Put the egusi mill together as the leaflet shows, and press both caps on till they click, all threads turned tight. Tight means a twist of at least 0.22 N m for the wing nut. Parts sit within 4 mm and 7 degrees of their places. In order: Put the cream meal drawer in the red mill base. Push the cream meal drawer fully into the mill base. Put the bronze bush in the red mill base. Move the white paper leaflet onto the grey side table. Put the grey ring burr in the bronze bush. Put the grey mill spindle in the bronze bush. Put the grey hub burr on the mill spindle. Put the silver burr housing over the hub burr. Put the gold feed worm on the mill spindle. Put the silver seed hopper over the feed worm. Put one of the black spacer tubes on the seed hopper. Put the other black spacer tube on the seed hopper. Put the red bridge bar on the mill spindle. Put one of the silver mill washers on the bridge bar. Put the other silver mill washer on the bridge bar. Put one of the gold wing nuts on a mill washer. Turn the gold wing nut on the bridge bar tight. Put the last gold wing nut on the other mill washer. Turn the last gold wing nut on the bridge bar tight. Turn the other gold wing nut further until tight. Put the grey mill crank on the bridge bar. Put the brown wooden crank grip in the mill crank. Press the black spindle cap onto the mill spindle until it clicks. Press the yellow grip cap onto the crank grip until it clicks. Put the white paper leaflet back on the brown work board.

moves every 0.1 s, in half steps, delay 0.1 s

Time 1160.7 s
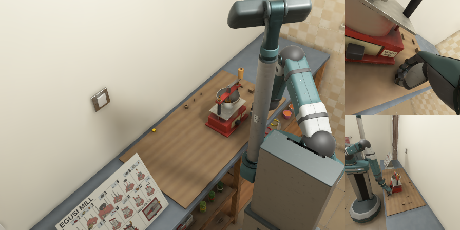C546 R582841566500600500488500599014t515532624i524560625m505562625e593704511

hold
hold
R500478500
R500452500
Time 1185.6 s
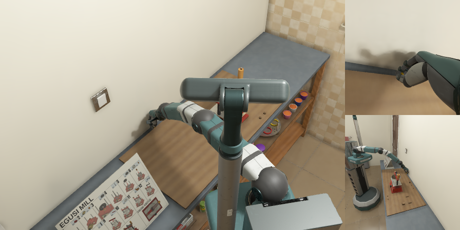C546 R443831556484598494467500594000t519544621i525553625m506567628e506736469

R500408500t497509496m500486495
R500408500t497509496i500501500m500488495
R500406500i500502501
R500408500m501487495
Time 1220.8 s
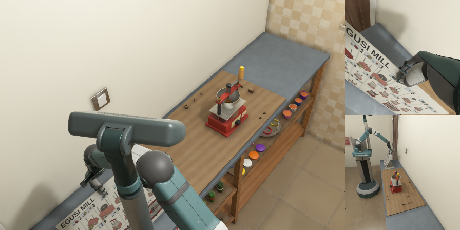C546 R404783426525594478430533563000t515539624i523552625m506551626e471676370

R540480463514500515500
R541478465514500515500
R535472468511500512500
R527464477509500510500
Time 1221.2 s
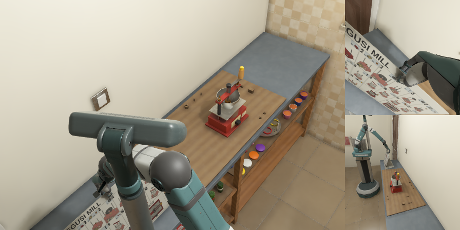C546 R412778419513598488427518566000t515539624i523552625m506551626e482667361

R515456486
R507456494502500501500
R501470498
R500488500500500500500
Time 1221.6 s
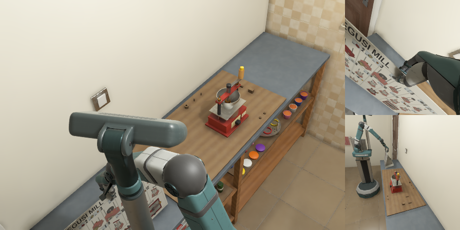C546 R415770416509599492426513566000t515539624i523552625m506551626e487663356

hold
hold
hold
B505500500
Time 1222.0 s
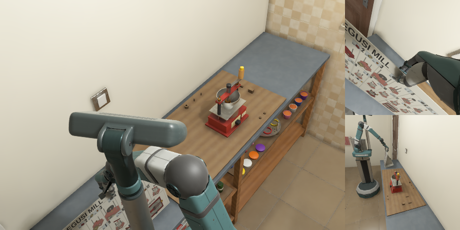C546 R414770416509599491426513566000t515539624i523552625m506551626e487663356

B513500500
B523500500
B532500500
B541500500
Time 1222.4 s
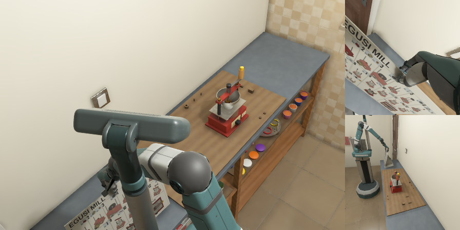C546 R419770421510599492426513566000t515539624i523552625m506551626e493663362

B549500500
B556500500
B561500500
B566500500
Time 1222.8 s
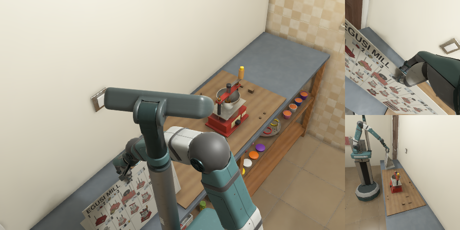C546 R433770437510599492426513566000t515539624i523552625m506551626e509663379

B569500501
B571500501
B571500500
B570500500
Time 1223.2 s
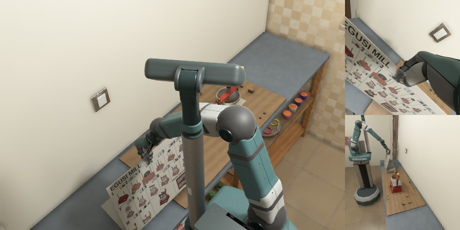C546 R453770459509599491426513566000t515539624i523552625m506551626e528663401

B568500500
B565500500
B561500500
B555500500
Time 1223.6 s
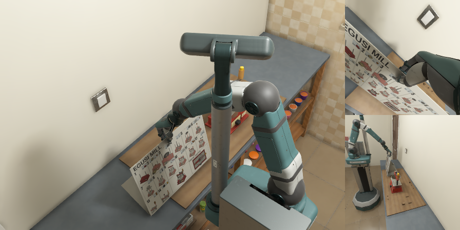C546 R472770480509599491426513566000t515539624i523552625m506551626e547663422

B547500500
B539500500
B531500500
B522500500
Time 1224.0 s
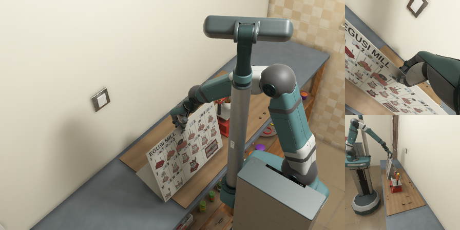C546 R485770494509599491426513566000t515539624i523552625m506551626e559663435

B512500500
hold
hold
hold
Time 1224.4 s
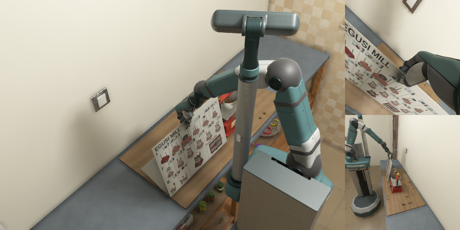C546 R488770497509599491426513566000t515539624i523552625m506551626e561663437

hold
hold
hold
hold
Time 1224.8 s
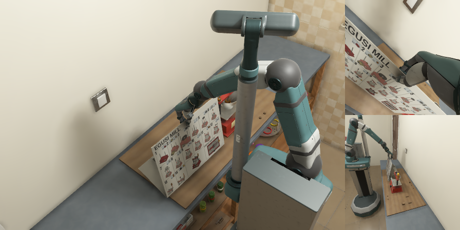C546 R488770497509599491426513566000t515539624i523552625m506551626e561663437

hold
R495516505498500499500
R488532509497500495500
R478532518492500492500
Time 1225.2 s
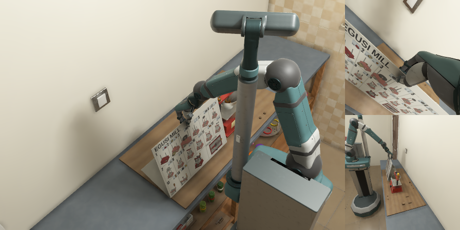C546 R487773498511599490426515566000t515539624i523552625m506551626e558665440

R469524526489500488500
R467520531488500486500
R467518533488500486500
R469518531488500486500
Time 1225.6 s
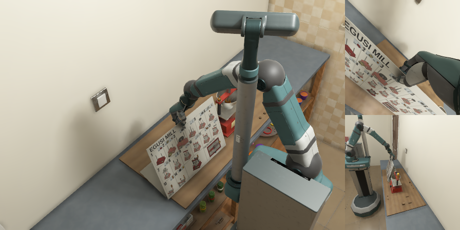C546 R480778504520596482428527564000t515539624i523552625m506551626e549672448

R469518526488500486500
R474516521491500490500
R480514517494500493500
R484512512495500495500
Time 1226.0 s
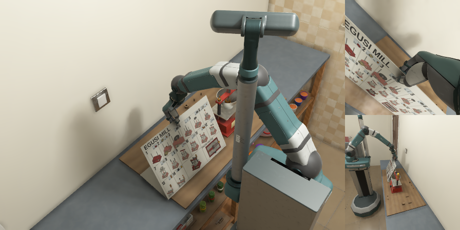C546 R475781508527593475431537562000t515539624i523552625m506551626e541680455

R490510509495500495500
R495506505497500497500
R499502502
hold
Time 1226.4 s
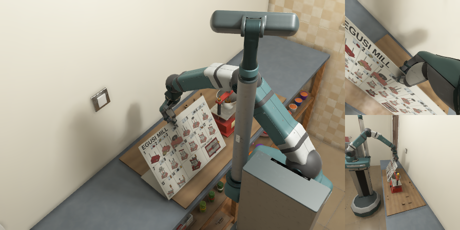C546 R473782510531591473432541561000t515539624i523552625m506551626e539683457

hold
R502500500t501508498i499496499m500496498
Rt501500500i500499500m500499500
Rt500498500i500502500m500502500
Rt500496500i500504500m500504500
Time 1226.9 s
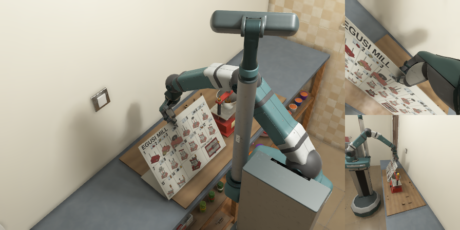C546 R473782510530591473432541561001t516537625i523553625m507553626e539683457

Rt500490500i500511500m500515500
Rt500479500i502526500m500523499
Rt500484500i500519500m500520499
hold
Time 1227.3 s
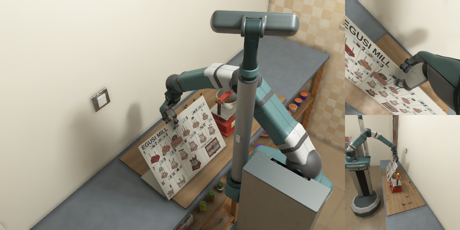C546 R473783510530591473432541561038t516521625i524574626m507573625e539683457

R500500500m500503500
hold
hold
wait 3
R493478506t500489500i500511500m500511500
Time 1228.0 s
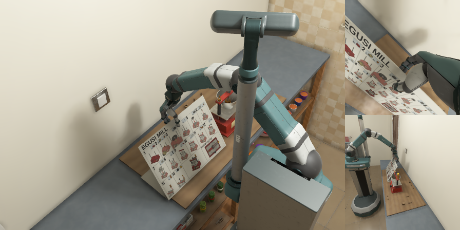C546 R473783510530591473432541561043t515518625i523576625m507576625e539683457

R486454512t500487500i500514500m500514500
R490440509t500488500
R500440500
R523446478
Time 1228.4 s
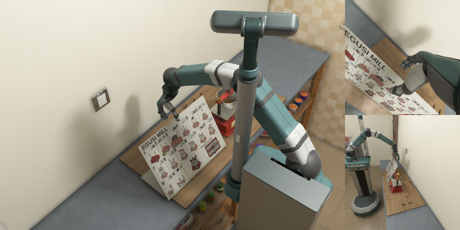C546 R472772512530591473432541561069t515505625i523589625m507589625e540681456

R544456460
R545466458
R535476468
R518488483
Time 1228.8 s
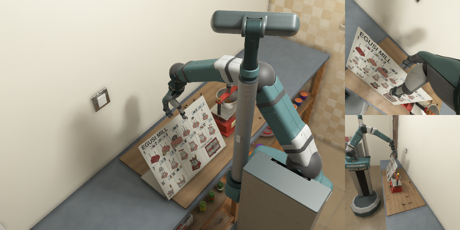C546 R480764504530592473432540561071t515504625i523589625m507589625e548672448

hold
hold
hold
hold
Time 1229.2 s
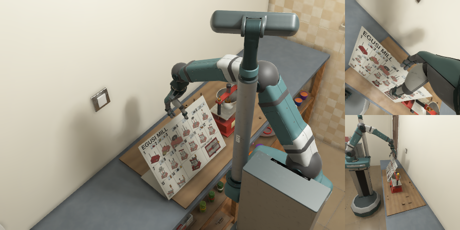C546 R481764503530591473432541561071t515504625i523589625m507589625e549672448

hold
hold
hold
hold
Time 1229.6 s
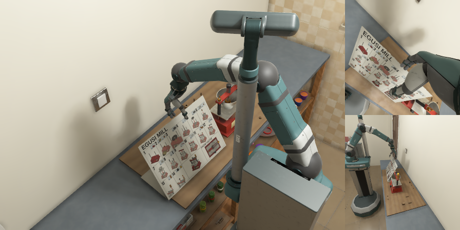C546 R481764503530591473432541561071t515504625i523589625m507589625e549672448

hold
hold
hold
hold
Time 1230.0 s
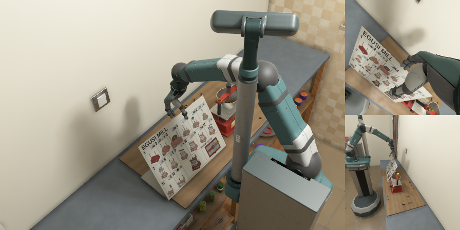C546 R481764503530591473432541561071t515504625i523589625m507589625e549672448

done
